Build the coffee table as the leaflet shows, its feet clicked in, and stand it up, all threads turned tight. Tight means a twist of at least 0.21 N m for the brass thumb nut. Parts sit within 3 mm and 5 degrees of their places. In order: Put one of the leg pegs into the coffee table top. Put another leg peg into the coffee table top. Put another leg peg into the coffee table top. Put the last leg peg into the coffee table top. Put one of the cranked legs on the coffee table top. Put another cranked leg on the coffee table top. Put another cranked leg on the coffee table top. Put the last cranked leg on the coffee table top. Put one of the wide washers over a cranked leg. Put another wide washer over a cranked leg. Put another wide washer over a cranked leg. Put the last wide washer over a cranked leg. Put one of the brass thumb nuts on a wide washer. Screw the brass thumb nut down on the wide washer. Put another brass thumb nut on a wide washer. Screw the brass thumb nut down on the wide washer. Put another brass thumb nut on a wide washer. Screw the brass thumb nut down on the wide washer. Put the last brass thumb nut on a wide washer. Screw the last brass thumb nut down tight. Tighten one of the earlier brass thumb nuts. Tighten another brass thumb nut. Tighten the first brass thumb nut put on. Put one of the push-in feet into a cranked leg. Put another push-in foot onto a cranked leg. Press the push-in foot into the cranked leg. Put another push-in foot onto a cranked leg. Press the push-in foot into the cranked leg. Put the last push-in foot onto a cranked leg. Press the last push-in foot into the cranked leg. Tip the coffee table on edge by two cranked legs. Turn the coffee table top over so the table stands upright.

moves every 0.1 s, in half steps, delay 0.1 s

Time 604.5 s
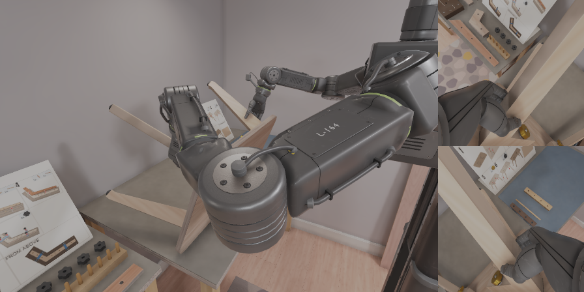C523 R527570485445556438511578561018t512523604i516553605m504554605r489555602l476555592e624543500 L476570400530556578548421538018t512475604i519446606m504445606r490444603l476444592e505541306

R454506531490502481500e424454500 L455504529489498483500e467460567
R461508528491502484500e429460495 L462506525491498486500e470462565
R466510525493502486500m500487495e434464492 L467506521491498486500e475464560
R471510522493502486500e439468491 L471508520492498488500e482468555
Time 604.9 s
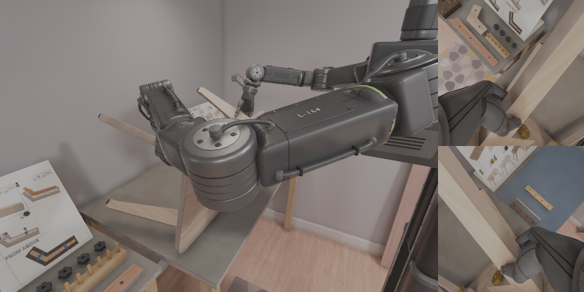C523 R518571490451557434519581556018t512523604i516553605m504554605r489554602l476554592e612535501 L467571405536557574540419543018t513476604i519446606m504445606r490444602l477444592e500535317

R475510519494502489500e441470487 L474508517492498488500e483470552
R478512518494502489500e446474486 L476510515494498490500e485472552
R480512516494502490500e448476485 L481508514494498490500e488474548
Re464482488 L488506508e490484537
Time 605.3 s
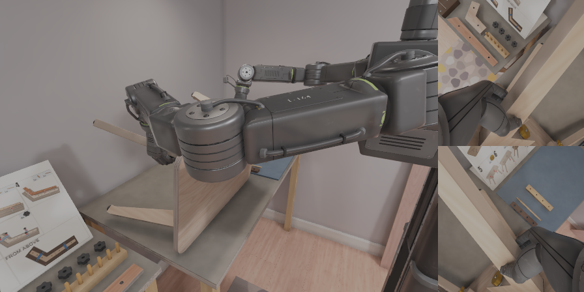C523 R513572494455558432525581553018t512523604i516552605m503553605r489554602l476554592e603530500 L461572409540557572534418546018t513476604i519446606m504445605r490444602l477445592e497530325

R499506506499502496500 L497504503e495490523
Rt508544474i501478490m500489495l500497499 Le497498514
Lt505459476r500506498l500504499
hold
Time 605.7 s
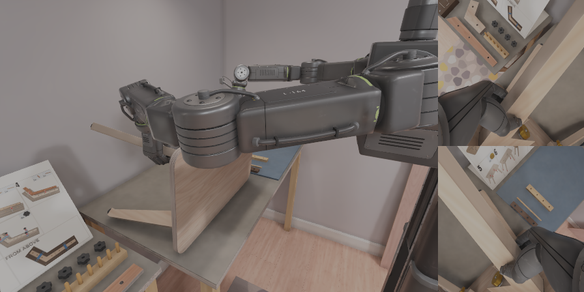C523 R510573495456558431527581551018t512522604i516552605m503553605r489553602l476553592e600528499 L459572410541557571532418548018t513476604i519446606m504445605r490444602l477445592e496528329

hold
R506504499
hold
R504504501 L504502499
R499504504 L498502502e496492520
R492506507e472492490 L491502504e494488527
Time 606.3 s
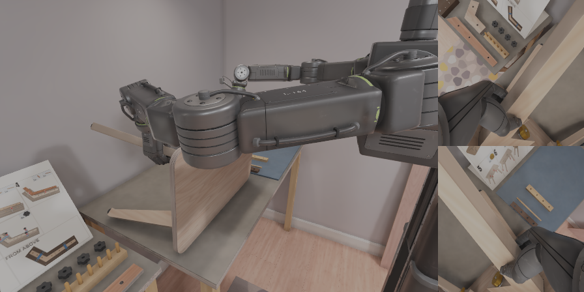C523 R510573495456558431527581551018t512522604i516552605m503553605r489553602l476553592e599528498 L459573410541557571532418548018t513476604i519446606m504445605r490444602l477445592e496528330

R488506510e466488487 L487500505e494486529
R490504508e470488487 L489500504i497526488l499503500e495488525
R497502505e477492491 L496498501e496490520
Re483496494
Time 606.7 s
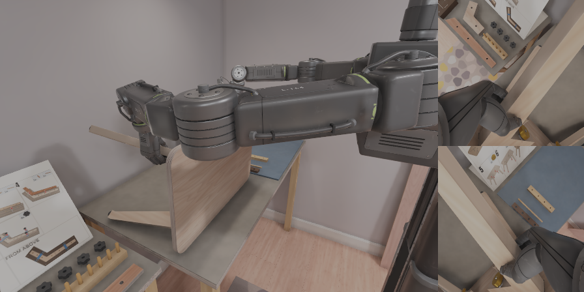C523 R508574497457558431527581551018t512522604i516552605m503553605r489553602l476553591e596526497 L456573412541558571532418548018t513475604i519445606m504445605r490444602l477445592e496527332

hold
Lt504460476l500504499
hold
R504496501500500500500 L502492498500500500500
hold
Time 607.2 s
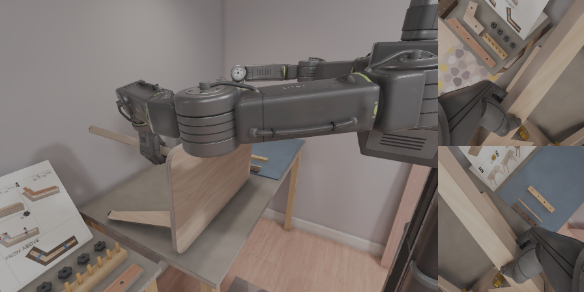C523 R508574497457558431527581551018t512523604i516553605m502553605r489553602l475553591e595526497 L456573412541558571532418548018t513475604i519445606m504445605r490444602l476445592e496526333

hold
hold
hold
R506494499
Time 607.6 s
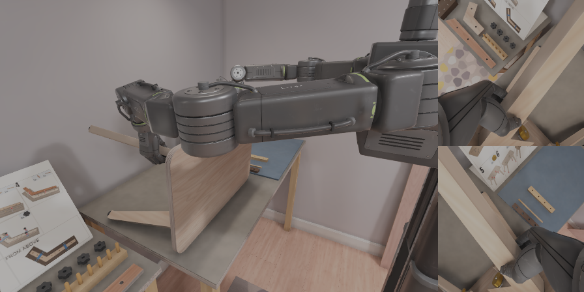C523 R507573497457558431527581551018t512523604i516553605m502553605r489553602l475553591e595526497 L456573412541558571532419548018t513475604i519445606m503445606r490444602l476445592e496526333

hold
hold
R508496500
hold
R508494500500500500500
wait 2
Lt503460476
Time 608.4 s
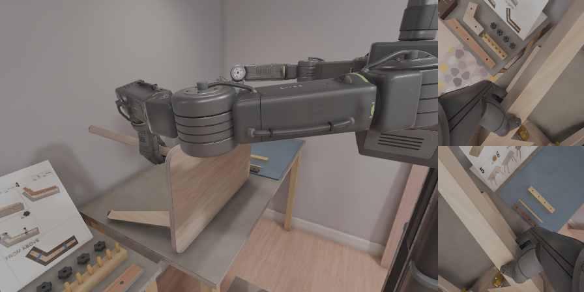C523 R507573497457558431527581552018t512523604i516553605m502554605r489553602l475553591e596526497 L456573412541558571532419548018t512475604i519445606m503445606r490444602l476445592e496526333

R507500497t504530487i501483493m501492497r501495498l500498500 L507500497t501472487i498518493m500509496r500504499l500502500
R506504499t501508498i500496499m500498499r500499500l500499500 L507502497t500493498i500504499m500502499r500501500l500501500
R506506501498502500500t500499500i500501500m500501500r500501500l500501500 L507502497t500501500i501499500m500499500r500499500l500499500
Rt500499500i499502500m500502500r500502500l500502500e485494495 Lt500501500i501499500m500499500r500499500l500499500
Rt500499500i499502500m500502500r500503500l500503500 L504504499t500502500i500499500m500499500r500498500l500498500
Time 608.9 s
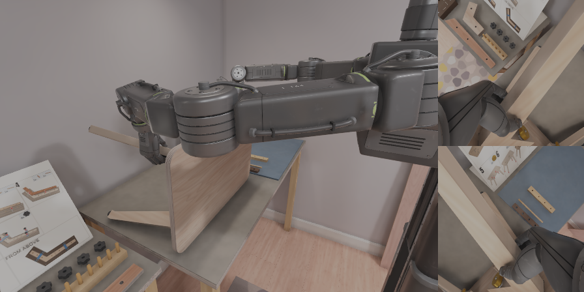C523 R508574497456558431527581551022t512520605i516554605m503554605r489554602l476554592e596526497 L456573412541558571532418548021t513477604i519443606m503443606r490443603l477444592e496526333

Rt500500499i499503500m500503500r500503500l500503500 Lt500502500i500499500m500498500r500498500l499497500
Rt500496499i500506500m500506500r500506500l500508500 Lt500507499i500495499m500494499r500494500l500493500
Rt500491499i501511500m500511500r500511500l500511500 Lt500511500i499490499m500489500r500489500l500489500
R502500498t500485500i502515500m500515500r500513500l499515500 Lt500514500i499487499m500485500r500487500l500486500
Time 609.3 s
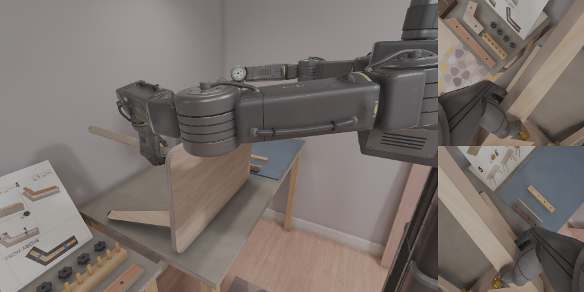C523 R508574497456558431528582551030t512516604i515559605m503559605r489559602l476560592e595526497 L456573412541558571532418548030t512481604i519440606m503439605r490439603l476438592e496526333

Rt500488500i502513500m501512500r500513500l501513500 Lt500512501i499488500m500488500r500487499l500488499
Rt500494501 Lt500507500i500493500m500494500r500493499
Rt500499500 Lm500499500r500498500
Rm500501500
